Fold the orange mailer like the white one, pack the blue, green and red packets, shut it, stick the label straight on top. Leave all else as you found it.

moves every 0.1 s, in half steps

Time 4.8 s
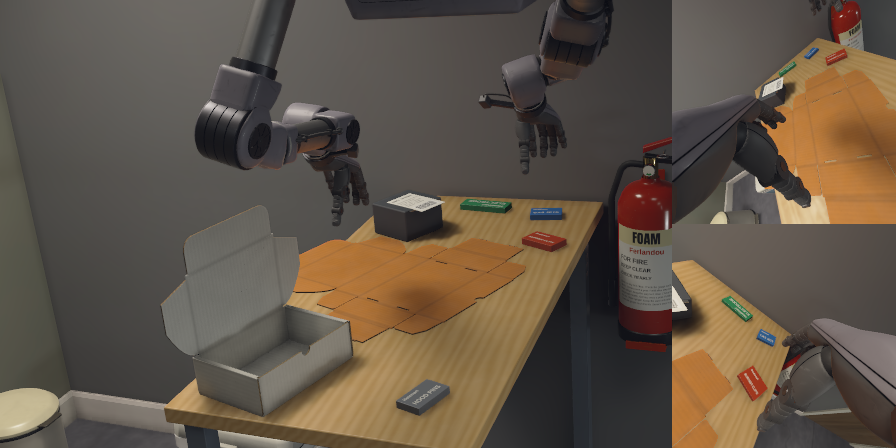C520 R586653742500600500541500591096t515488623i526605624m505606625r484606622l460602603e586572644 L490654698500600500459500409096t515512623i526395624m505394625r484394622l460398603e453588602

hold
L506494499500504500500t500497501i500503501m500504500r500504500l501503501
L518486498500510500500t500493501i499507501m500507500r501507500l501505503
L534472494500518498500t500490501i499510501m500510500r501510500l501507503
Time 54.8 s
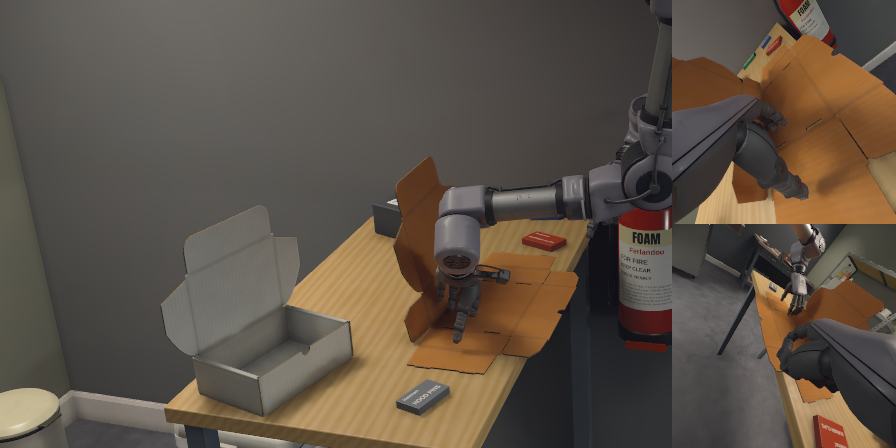C520 R616684713483598489418479446000t533578594i526610621m505540564r489537559l473536555e708596717 L536696650482598507471501404089t515506624i525401626m505401625r484400622l462406607e609624615

L500518498
hold
hold
L500500500
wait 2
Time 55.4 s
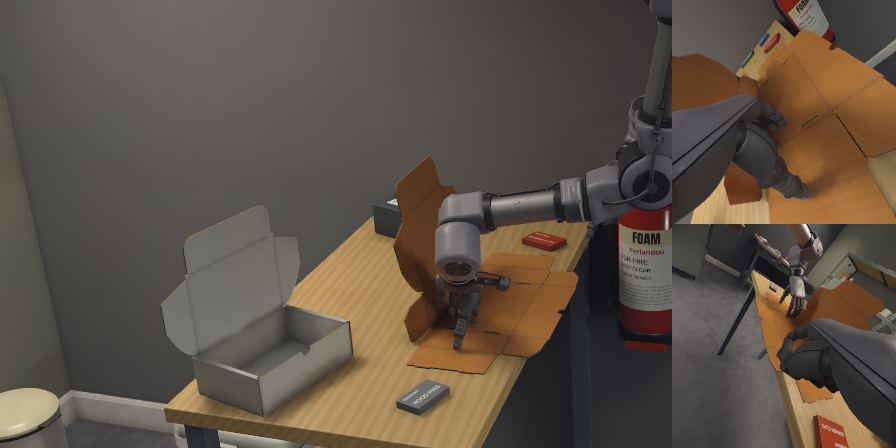C520 R616684713483598489418479446000t533578594i526610621m505540564r489537559l473536555e708596717 L536699650482598507471501404089t515506624i525401626m505401625r484400622l462406607e608624614

R498500502
hold
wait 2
L500502500
L502512500
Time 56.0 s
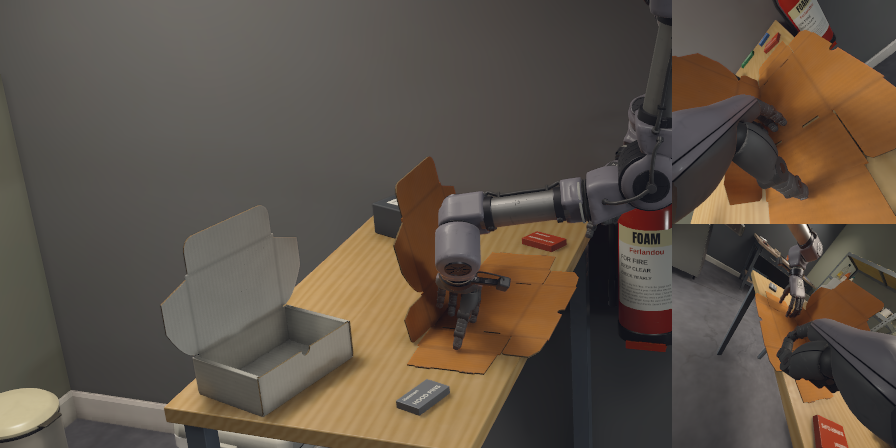C520 R616684713483598489418479446000t533578594i526610621m505540564r489537559l473536555e708596718 L536699650482598507471501404089t515506624i525401626m505401625r484400622l462406607e608624614

L504522500
L506526497
L508530499
L508532499t501500500
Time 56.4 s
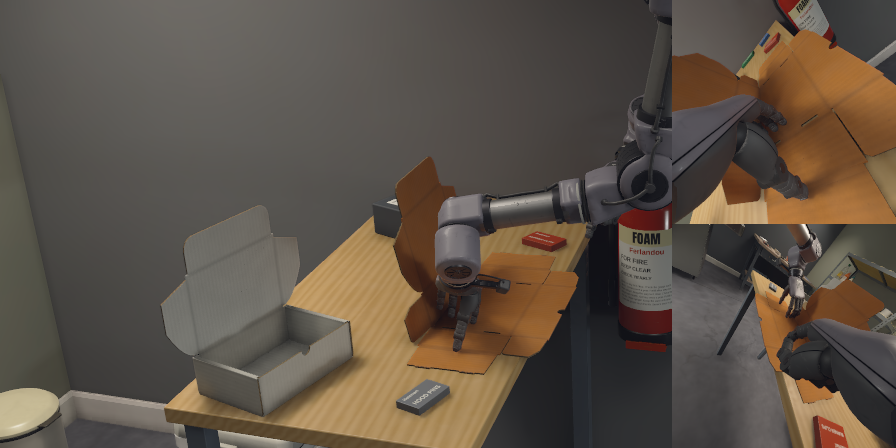C520 R616684713483598489418479446000t533578594i526610621m505540564r489537559l473536555e708596718 L536700650482598508471502404090t514506624i525400625m505401625r484400622l462406607e608623614

hold
hold
R501506490496506504500
R498516476493512507500
R493530456489518511500
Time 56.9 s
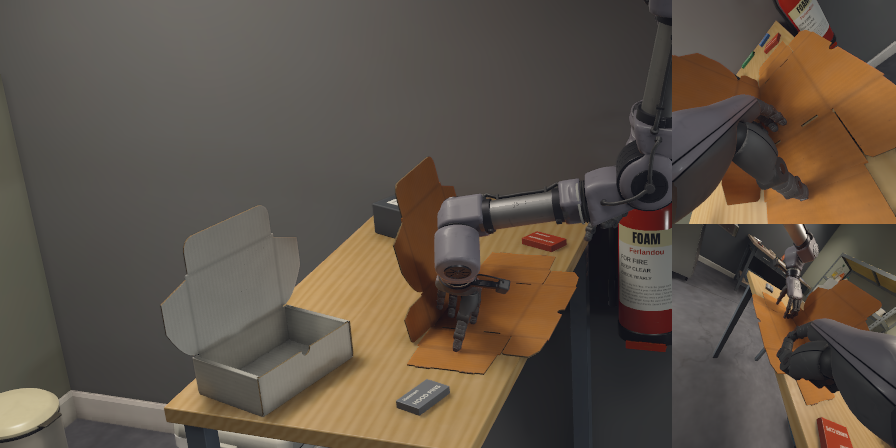C520 R615686710479597487417476450000t533578594i526610621m505540564r489537559l473536555e707597714 L536700650483598508471502404090t514506624i525401625m505401625r484400622l462406607e608623614

R490540443488522517500 L508528497i500501501
R491544435486524520500
R491544437484524520500 Lt502500500
R491544435482526520500 Li500502500
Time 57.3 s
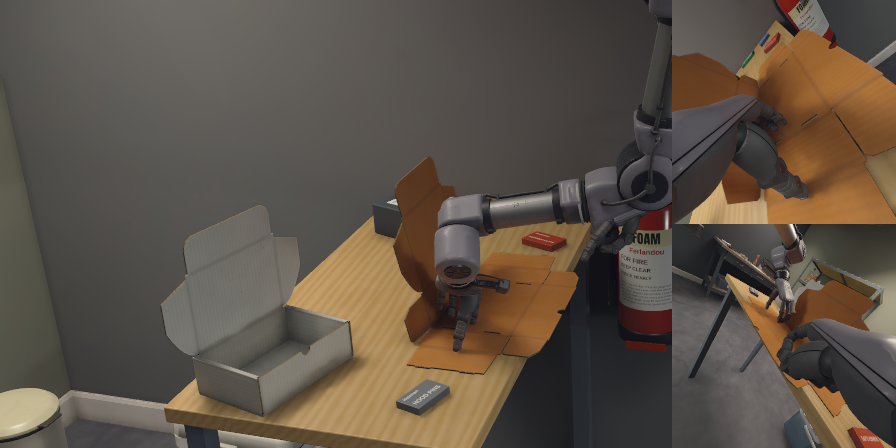C520 R612695696464591482414460469000t533578594i526610621m505540564r489537559l473536555e703601704 L536700650482598508471502404090t514505624i525400626m505401625r484400622l462406607e608624614

R489544435484526518500
R489546435484524518500
R489546437484524520500 L508526499
R488548441484524520500
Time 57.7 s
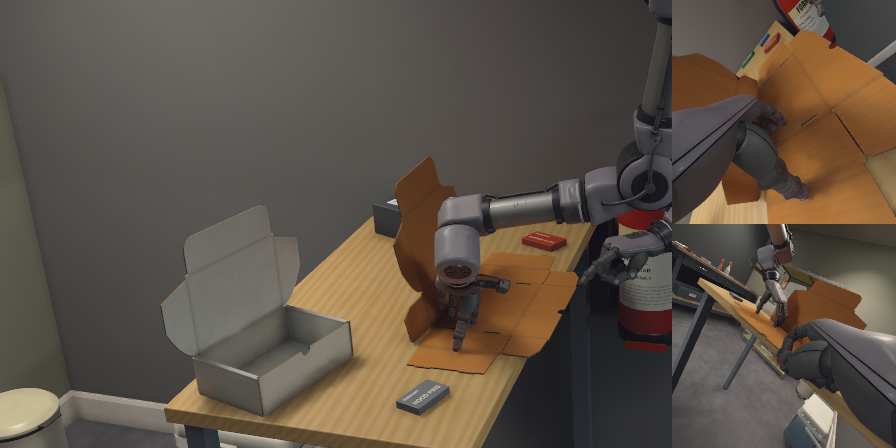C520 R608705681448583480417445491000t533578594i526610621m505540564r489537559l473536555e693609699 L536700650482598508471502404090t515506624i525400625m505401625r484400622l462406607e608624614

R483550452486520518500 Li500503501
R477556474491514511500 L508528499
R474556499496506502500
R471544513
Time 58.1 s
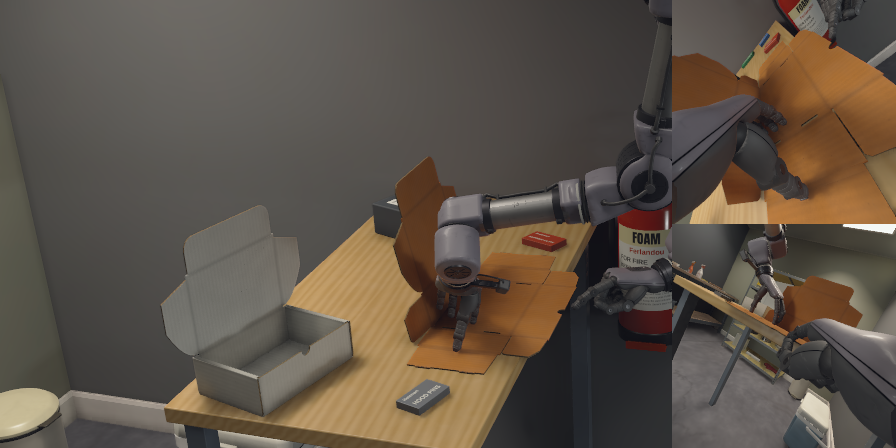C520 R602716675438576482422438504000t533578594i526610621m505540564r489537559l473536555e672619700 L536700650482598508471502404090t515506624i525401626m505401625r484400622l462406607e608624614

R470526517
R481496514502494496500 Lt502499501
R495466511504490496500 Lt503499501
R501448510503490494500
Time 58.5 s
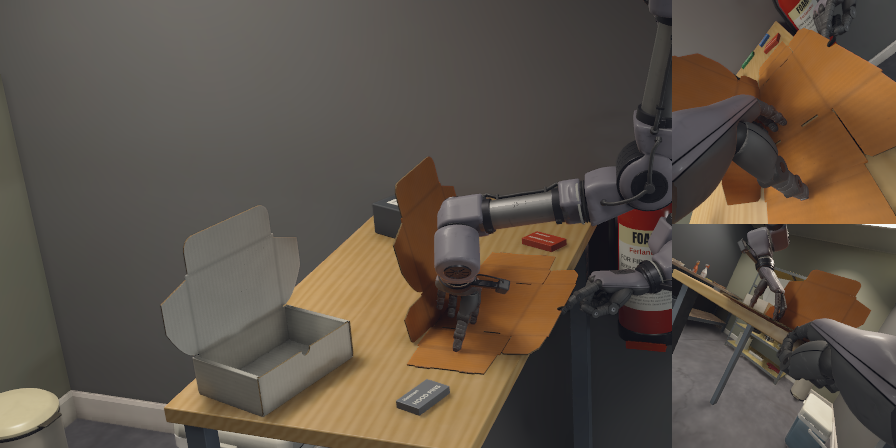C520 R598716677440578480421439500000t533578594i526608622m505540564r489537559l473536555e673619701 L536700650483598508471503404090t515506625i525401626m505401625r484400622l462406607e608624614

R484436518505486491500
R472426525507482491500i500503499 Li500503500
R467436530509480489500i501506497 L508528497498500500500t501499500i500502500
R469452531511480487500 Lt501494501i500504501m500502500
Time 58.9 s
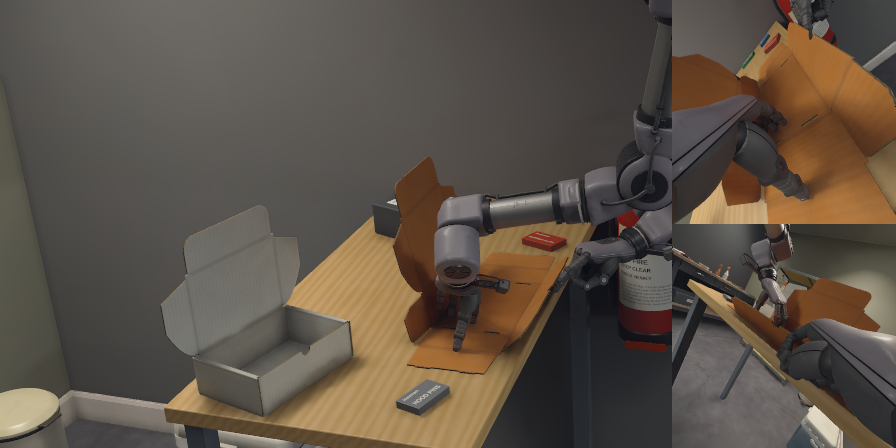C520 R594703682450583477417446486000t533578594i526605623m505540564r489537559l473536555e687612696 L536700650483598508471503404090t515506625i525401625m505401625r484400622l462406607e607624614

R467462534512480485500i501508497 Lt500493501
R466466538514478482500i501507497 Lt500494501i500504501m500501500
R466470540516476480500i501507497 Lt500496501i500503501
R466474540516476478500i501508497 Lt501498501m500499500
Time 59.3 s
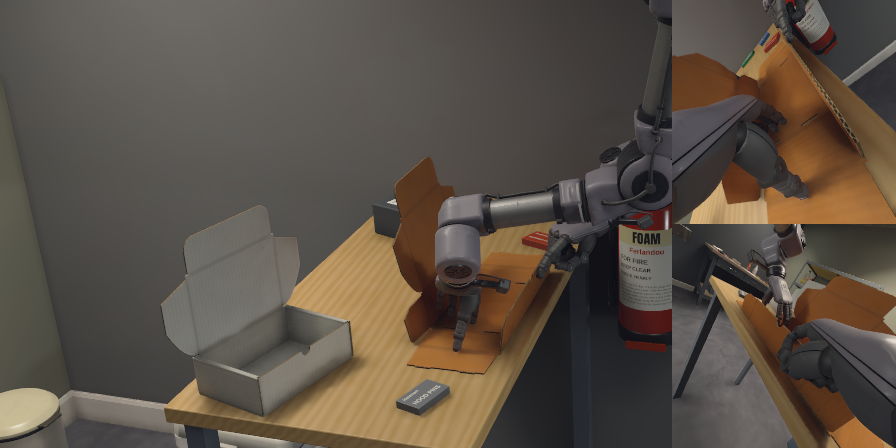C520 R588696689465591478415460466000t533578594i526607622m505540564r489537559l473536555e685612692 L536700650482598507472502404089t514505625i525400625m505402625r484400622l462406607e608624614

R464480540518476480500i501508497 Lt501498500
R462484540518474480500i501506498
R464486538516474482500i501505498 Lt501494501i500505501m500501500
R470490535514478484500 Lt501494501i500504501
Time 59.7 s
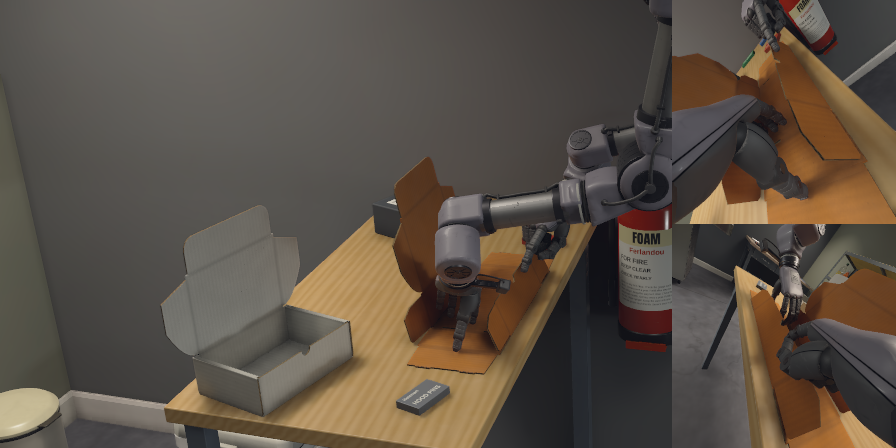C520 R581692698482597485419477446000t533578594i527613620m505540564r489537559l473536555e675617694 L536700650482598507472502404089t514505624i525400625m505402625r484400622l462406607e608624614

R481494526511484487500i500502499 Lt501496501
R489498513 Lt501497500i500503500m500499500
R496502504502498498500 Lt501498500
Lt500499500i500502500
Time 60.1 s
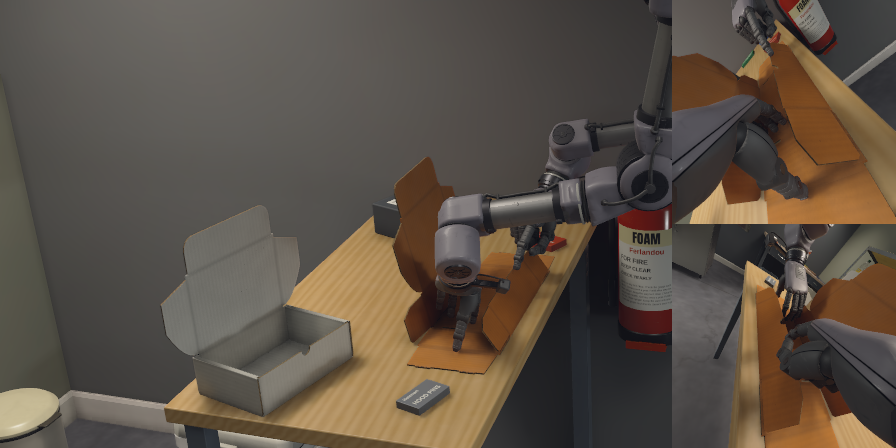C520 R578691701489599489423484439000t533578594i527615619m505540564r489537559l473536555e670619696 L536700650482598507471502404090t514506624i525400625m505402625r484400622l462406607e608624614

hold
R500504502502500498500i500499501
R495504509506500495500i500498501
R489506513507498493500i500496502
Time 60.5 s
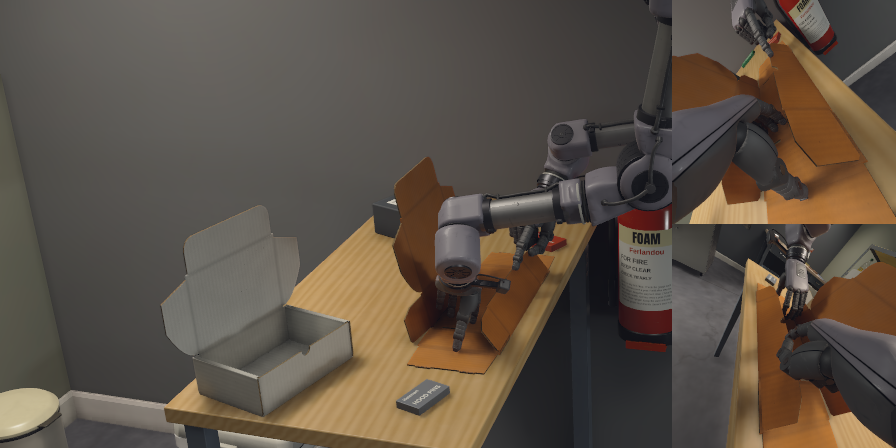C520 R577691702490599491422486438000t533578594i527616619m505540564r489537559l473536555e669619695 L536700650482598507472502404090t514506624i525400625m505402625r484400622l462406607e608624614

R487508513507492491500 Lm500499500
R487508513507490491500i499495502
Ri499494503
Ri499493503
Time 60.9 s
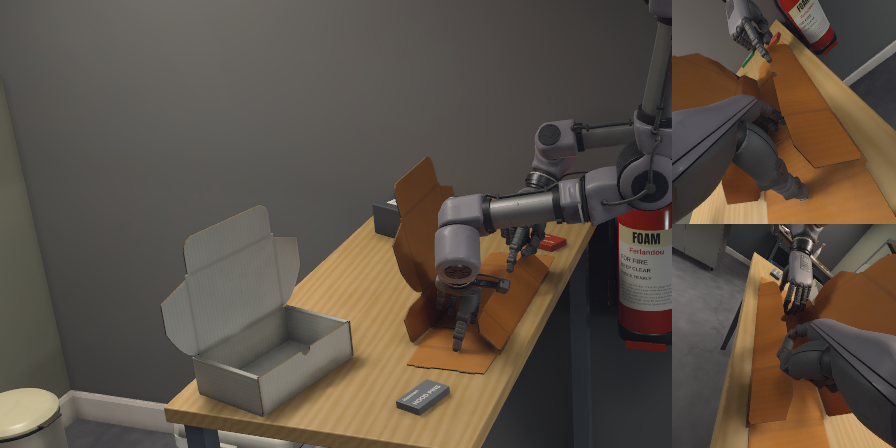C520 R575692704494600495425492434000t533578594i527615619m505540564r489537559l473536555e664621696 L535700650482598507472502404090t514506624i525400625m505401625r484400622l462406607e608624614

Ri499492503
Ri499492503 Lt501499501
R504508502i499491503
R504520502i499490504
